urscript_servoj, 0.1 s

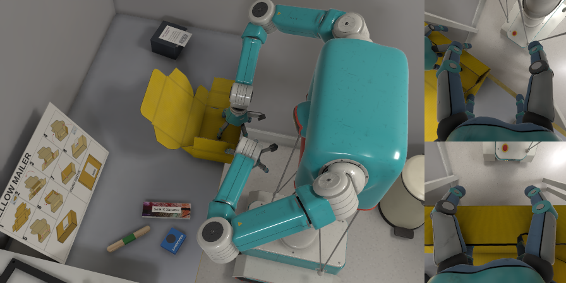R joints 65 37 -90 110 61 -73 45, 349 -118 811, 5 1 -100, 69 73 4, 122, tips 0 -68 122, 68 0 123, 0 68 123, -68 0 123. L joints 61 42 -79 131 59 -68 87, 278 56 900, 2 -36 -93, -97 23 -11, 126, tips 0 73 123, 73 0 123, 0 -72 123, -73 0 123. Torso joints 495. Base. Camera 246 824 2283, 10 -51 -86, -98 -22 2
servoj([1.1339, 0.6442, -1.5706, 1.9201, 1.0693, -1.2665, 0.7822]) # right
rq_move(8) # right
set_thumb([0.000, -0.068, 0.122]) # right
set_index([0.068, 0.000, 0.123]) # right
set_middle([0.000, 0.068, 0.123]) # right
set_ring([-0.068, 0.000, 0.123]) # right
servoj([1.0606, 0.7320, -1.3742, 2.2869, 1.0383, -1.1879, 1.5186]) # left
rq_move(0) # left
set_thumb([0.000, 0.073, 0.123]) # left
set_index([0.073, 0.000, 0.123]) # left
set_middle([0.000, -0.072, 0.123]) # left
set_ring([-0.073, 0.000, 0.123]) # left
set_torso([0.495])
set_base([0.000, 0.000, 0.0000])

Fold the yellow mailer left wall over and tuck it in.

servoj([1.1265, 0.6384, -1.5739, 1.8859, 1.1007, -1.2547, 0.7439]) # right
rq_move(11) # right
set_thumb([0.000, -0.067, 0.123]) # right
set_middle([0.000, 0.067, 0.124]) # right
set_ring([-0.069, 0.000, 0.123]) # right
servoj([1.1154, 0.6305, -1.3815, 2.2250, 1.0752, -1.2690, 1.5560]) # left
set_middle([0.000, -0.074, 0.123]) # left
set_ring([-0.074, 0.000, 0.123]) # left
